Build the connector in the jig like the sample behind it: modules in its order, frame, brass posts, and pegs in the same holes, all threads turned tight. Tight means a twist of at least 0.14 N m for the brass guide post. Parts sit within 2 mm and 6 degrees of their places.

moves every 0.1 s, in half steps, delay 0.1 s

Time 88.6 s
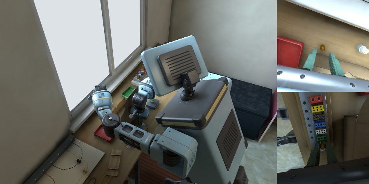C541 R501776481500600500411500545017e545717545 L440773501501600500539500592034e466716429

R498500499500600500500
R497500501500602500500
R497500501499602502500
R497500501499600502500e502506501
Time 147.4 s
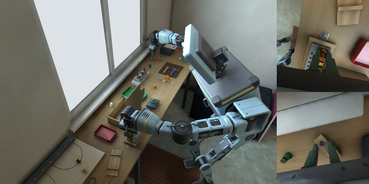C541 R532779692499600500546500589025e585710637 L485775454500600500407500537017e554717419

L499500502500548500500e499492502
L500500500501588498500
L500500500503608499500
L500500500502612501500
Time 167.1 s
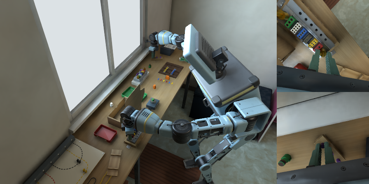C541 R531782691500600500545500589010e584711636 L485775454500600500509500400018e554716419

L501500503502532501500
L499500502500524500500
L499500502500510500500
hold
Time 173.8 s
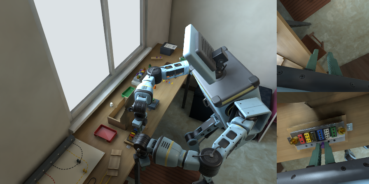C541 R502776465499600501546500589010e526719539 L504769401499600500529500404026e577711374

R500514500
R500514500e500500500
R500512500
hold
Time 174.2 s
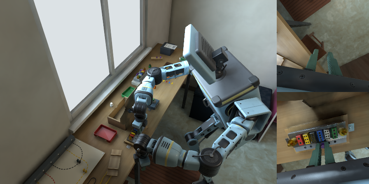C541 R502779465499600501546500589010e526720539 L504769401499600500529500404026e577711374

R500504500
hold
hold
R500504500501500498510
R500504500501500498506
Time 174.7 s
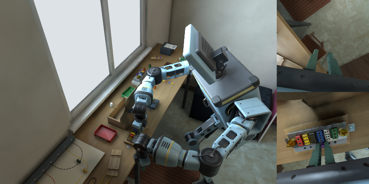C541 R502779465499600501546500589012e526720539 L504769401499600500529500404026e577711374

hold
hold
R500486500
R501460503500498500500
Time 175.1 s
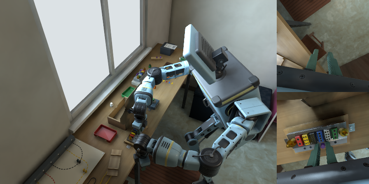C541 R502779465500600501546499589016e526720538 L504769401499600500529500404026e577711374

R508440520499496502500
R520434549500494500500
R530438574498492499500e487468586
R534448587498490499500
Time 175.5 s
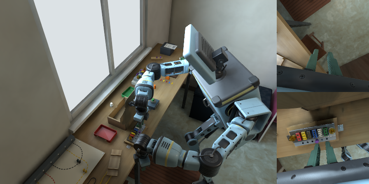C541 R505767472499600501543500590016e524715545 L504769401499600500529500404026e577711374

R537464593501490498503
R542486598501492498500
R542498602503492499500
R541504604503492499500
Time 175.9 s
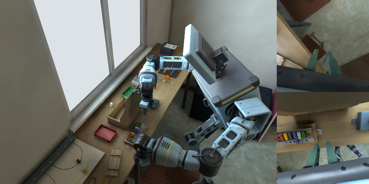C541 R513761493499600500536500593019e524712566 L504769401499600500529500404026e577711374

R537506602501490498500e528500600
R536508604501490498500e536498604
R534506605501492498500e544500606
R531506606501492498500e553502599
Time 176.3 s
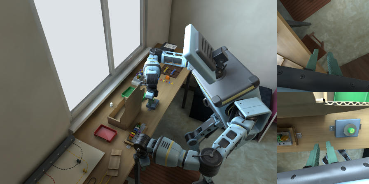C541 R521762515499600501530500596019e530712589 L504769401499600500529500404026e577711374

R527504606500490500500e562500597
R522504606500490500500e571496595
R521508608501492498503e580498590
R519506608501492498500e589496586
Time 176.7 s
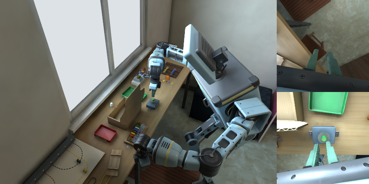C541 R527763538499600500523500597019e544712611 L504770401499600500529500404026e577712374

R519504608503492499500e596494581
R519506608503492499500e600490572
R517504608500490500500
R517504608500490500500
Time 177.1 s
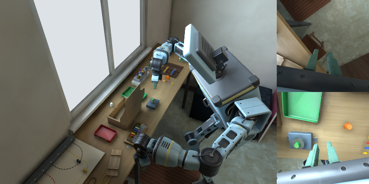C541 R531764562499600500517500599022e565710628 L504769401499600500529500404026e577711374

R517504608502492501500
R517506608502492501500
R519506608501492498500
R519504608501490498500
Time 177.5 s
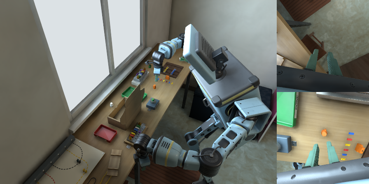C541 R534765585499600500510500599022e589708637 L504769401499600500529500404026e577711374

R517504608500490500503e586492508
R517504608500492500500e575498503
R517504608502492501500
R519506607503490499500 L500500500
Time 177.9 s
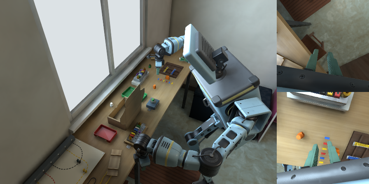C541 R538766609499600500504500600025e608706639 L504769401499600500529500404026e577711374

R519506607501490498500
R517504608500490500500e540502496
R517504608502492501500
R517504608502492501500
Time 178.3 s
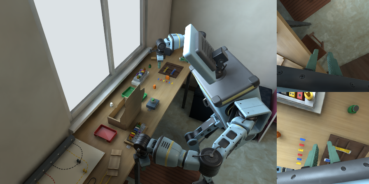C541 R542767632499600500497500600025e618705639 L504769401499600500529500404026e577711374

R519506607501490498500
R519504607501490498500e503502499
R518504606500492500500e497508501
R517504608502492501500e490506502
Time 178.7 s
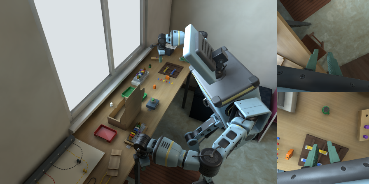C541 R546768655500600500490500600025e621704638 L504769401499600500529500404026e577711374

R515506607502490501500e478504504
R516506605500490500500e471508503
R515510602500492500500
R516520596503492499500
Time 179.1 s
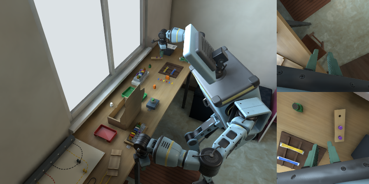C541 R549769679499600499484501599025e617706639 L504769401499600500529500404026e577711374

R511534575503492499500
R505550543502492501500
R500544518
R499520506
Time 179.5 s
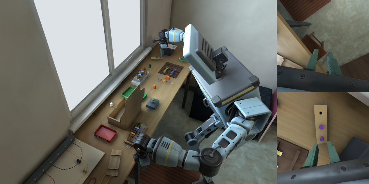C541 R552777692499600500478500598025e608708639 L504769401499600500529500404026e577711374

R499504502
R498500499
hold
hold
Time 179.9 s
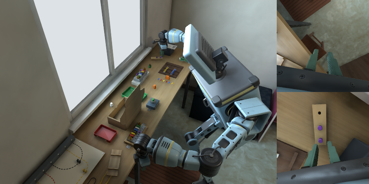C541 R552779693499600500478500598025e607709639 L504769401499600500529500404026e577711374

R497502496
R495504493
R496510494
R499514497500500500496
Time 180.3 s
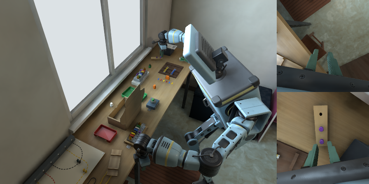C541 R551779692499600500478500598025e607709639 L504769401499600500529500404026e577711374

R498512499
R498508499
R500506500
R500504500
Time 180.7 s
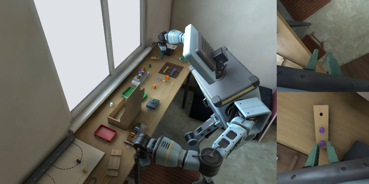C541 R551782691499600500478500598021e606709639 L504769401499600500529500404026e577711374

hold
hold
R500500500500500500479
hold
hold
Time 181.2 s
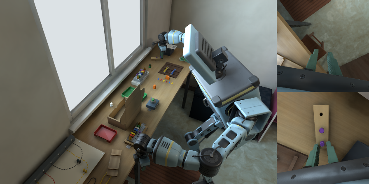C541 R551782691499600500478500598013e606709639 L504769401499600500529500404026e577711374

hold
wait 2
R500474500
R500446496
R498428477
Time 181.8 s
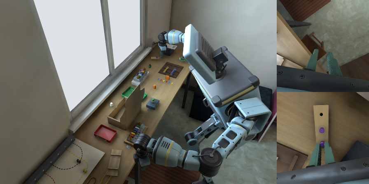C541 R551780692499600500478500598010e607709639 L504769401499600500529500404026e577711374

R494424454e536488500
R490444427e544492498
R485470407e542494497
R484490395
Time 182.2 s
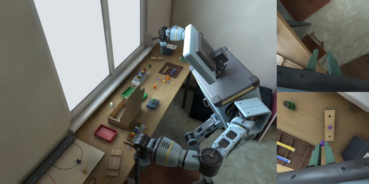C541 R549765682499600501478499598010e615706639 L504769401499600500529500404026e577711374

R483498392
R483500392
R484500391e510502498
R484500391
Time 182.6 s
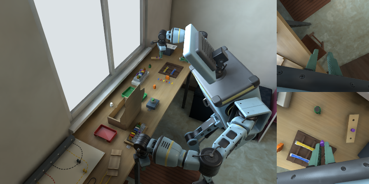C541 R546764659499600501478499598010e621704638 L504769401499600500529500404026e577711374

R484500391
R482500390
R481500392e476502503
R483500392e469508504
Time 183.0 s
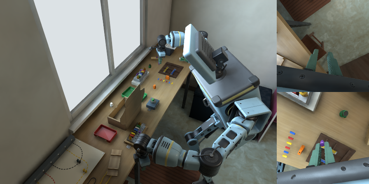C541 R543763636499600501478499598010e621704638 L504769401499600500529500404026e577711374

R483500392e461508505
R483498392e453506505
R483498392e440508503
R483498392
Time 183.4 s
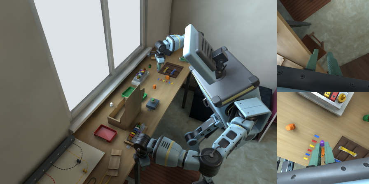C541 R539763612499600500478499598010e612705639 L504769401499600500529500404026e577711374

R483500392
R483500392
R483498392
R483498392
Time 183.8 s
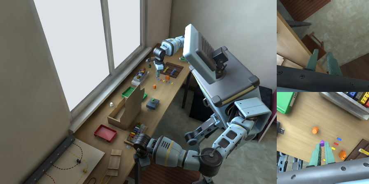C541 R536763589499600500478499597010e596707639 L504769401499600500529500404026e577711374

R485500393
R483498392
R486498392
R484498391e392508438
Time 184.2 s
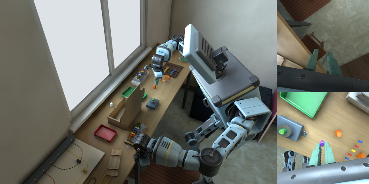C541 R532762566499600500478499598010e572710632 L504769401499600500529500404026e577711374

R483498392e396504426
R482498394e405504422
R482500394
R478498394
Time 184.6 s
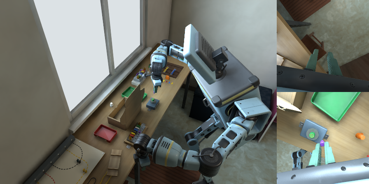C541 R529762542500600501478499598010e550712617 L504769401499600500529500404026e577711374

R476498393
R472498393
R468498396e448498404
R467498398e457494404
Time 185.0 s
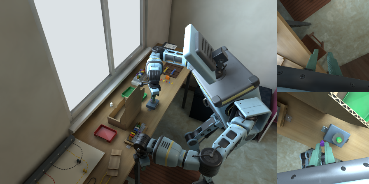C541 R524762519500600501478499598010e533714595 L504769401499600500529500404026e577711374

R464498399e465496401
R462500399e472498400
R462500399
R461504401
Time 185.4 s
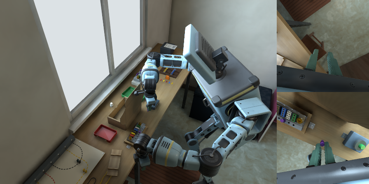C541 R516761497500600501478499598010e525712573 L504769401499600500529500404026e577711374

R460510403
R463526409
R469540421
R479552453
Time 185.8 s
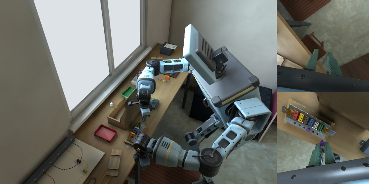C541 R508764476500600501478499598010e523714551 L504769401499600500529500404026e577711374

R490554484e505520487
R497536501
hold
hold
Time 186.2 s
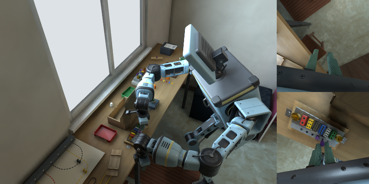C541 R505774469499600500478499598010e524718544 L504769401499600500529500404026e577711374

hold
R500504500
R500508500
R500510500
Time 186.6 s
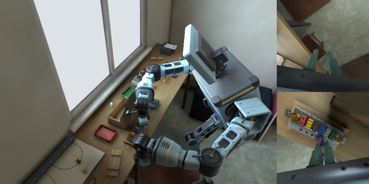C541 R505774469499600500478500598010e524718545 L504769401499600500529500404026e577711374

R500508500
R502508501
R502508501
R500510500
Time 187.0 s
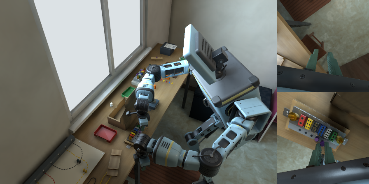C541 R505776470499600500478500598010e525719545 L504769401499600500529500404026e577711374

R500514500
R500516500
R500512500
R500508500
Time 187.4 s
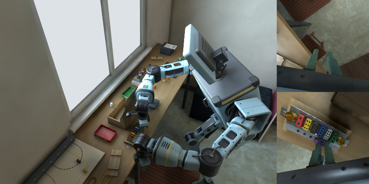C541 R505779470499600500478500598010e525720545 L504769401499600500529500404026e577711374

hold
hold
R500504500500500500510
R500504500500500500505
hold
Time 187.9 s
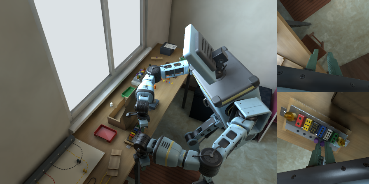C541 R505779470499600500478500597018e525721545 L504769401499600500529500404026e577711374

hold
R500488500
R501462503500502500500
R506440519500504500500
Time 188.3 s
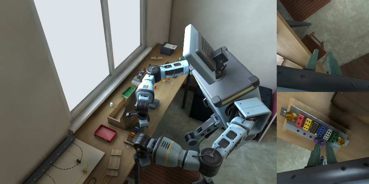C541 R505778470499600500478500598015e525721545 L504769401499600500529500404026e577711374

R516430544500506500500
R524436566500508500503e493468571
R528450582500510500500e497474584
R531472592501510498500e503488594
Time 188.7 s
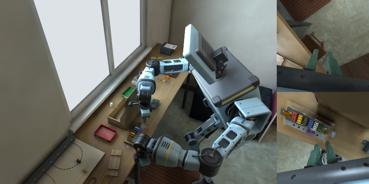C541 R509764480498600500483500599018e523714554 L504769401499600500529500404026e577711374

R535490599501510498500e511498602
R536500601500508500500e518504601
R534504601500508500500e525506600
R531506601501510498500e532502600
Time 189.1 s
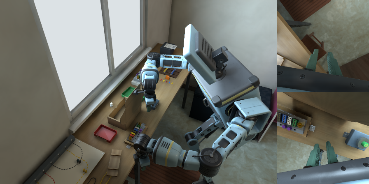C541 R517761501498600500489500599018e526713575 L504769401499600500529500404026e577711374

R527506604501510498500e540500602
R527506606501510498500e548500599
R525506605501508498500e556500596
R520504605501508498503e564498594
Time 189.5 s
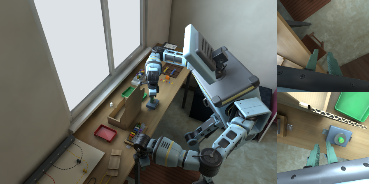C541 R523763524499600500497500600018e534713597 L504769401499600500529500404026e577711374

R516504605500508500500e571496588
R514504604500508500500e579494583
R511504605500510500500e586492578
R510504607503510499500e590490571
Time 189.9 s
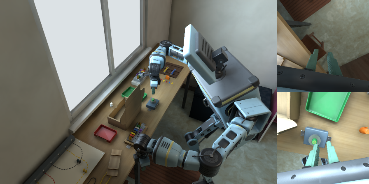C541 R526763547499600500503500600021e550713617 L504769401499600500529500404026e577712374

R510506607503508499500
R511504605500508500500
R511506605500510500500
R510504607500510500500
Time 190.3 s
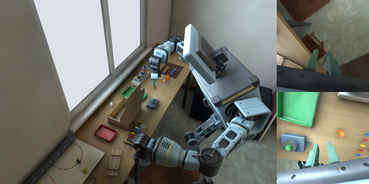C541 R529765570499600500510500600021e571710632 L504769401499600500529500404026e577711374

R510504607500508500500
R511504605503508499503
R511504605503508499500e576490514
R510504607500510500500e570498509
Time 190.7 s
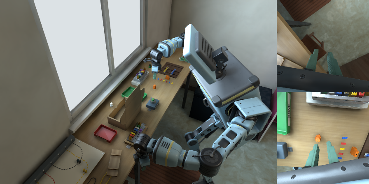C541 R531765592499600501516500599024e591707638 L504769401499600500529500404026e577711374

R510504607500510500500
R510504604500508500500
R511506605500508500500
R511504605502510501500
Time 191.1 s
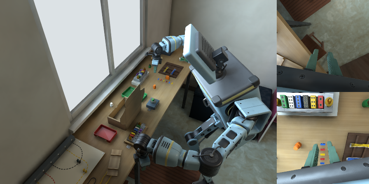C541 R533766615499600500523500597024e606706639 L504769401499600500529500404026e577711374

R511504605502510501500
R511504605501508498500e521504499
R511504605501508498500
R511504605502510501500
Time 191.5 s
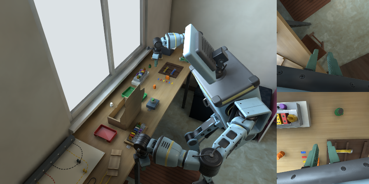C541 R535767638500600500529500596024e613704639 L504769401499600500529500404026e577711374

R511504605502510501500
R510504604500508500500
R510504604500508500500e481508502
R510504604502510501500e477512502
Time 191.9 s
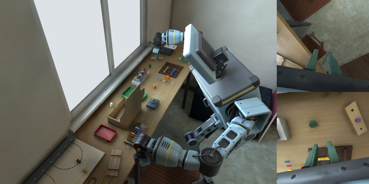C541 R538768661500600500536500593024e612704639 L504769401499600500529500404026e577711374

R510504604502510501500
R510510599503508499500
R509522592503508499500
R505534573500508500500
